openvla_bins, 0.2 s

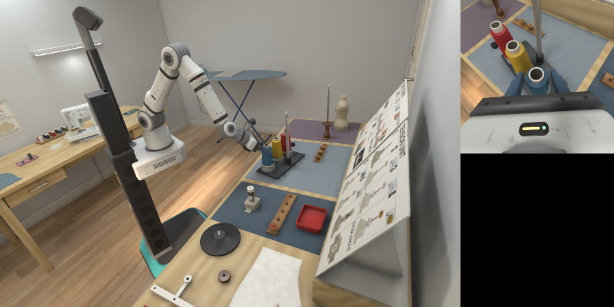R 175 -19 1173, 84 38 39, 20 45 -87, 55. Base. Camera 1493, -15 -86 -48

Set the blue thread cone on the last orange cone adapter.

128 128 128 128 128 128 139 128 128 128
